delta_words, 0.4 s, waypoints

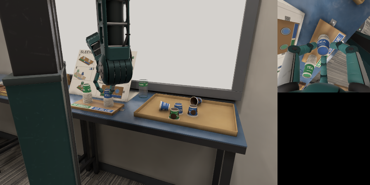R -154 257 832, -2 100 2, -40 1 -92, 43, tips 0 -30 152, 25 15 152, -26 15 152. Base. Camera 356, 0 31 95, 100 1 0

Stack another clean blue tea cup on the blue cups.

R right 18 up 32 near 4 cw 5 open 1t500500500i501501500m500500500 B500500500
